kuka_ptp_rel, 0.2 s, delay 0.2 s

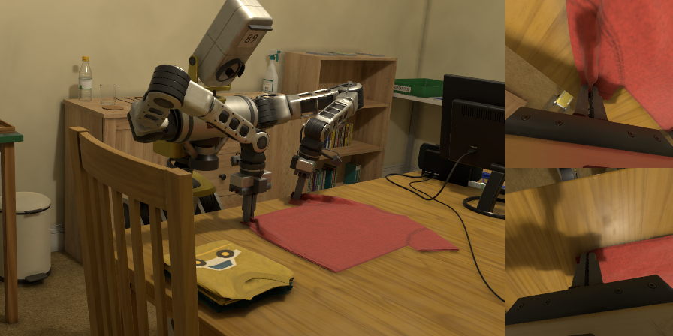R joints 122 25 -123 124 -74 60 -95, 327 -81 767, 0 0 -100, -3 100 0, 3. L joints 117 58 -121 138 -75 72 -75, 266 182 769, -15 -9 -98, 54 -84 0, 5. Torso joints 224. Base. Camera 1417 -1162 1302, -69 68 -25, 69 72 8

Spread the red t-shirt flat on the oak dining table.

R: PTP_REL {A1 0.17, A2 0.74, A3 -0.20, A4 0.38, A5 -0.15, A6 0.09, A7 -0.34}
R: GRIP(18.0)
L: PTP_REL {A1 0.19, A2 0.88, A3 -0.15, A4 0.40, A5 -0.13, A6 0.35, A7 -0.21}
L: GRIP(11.0)
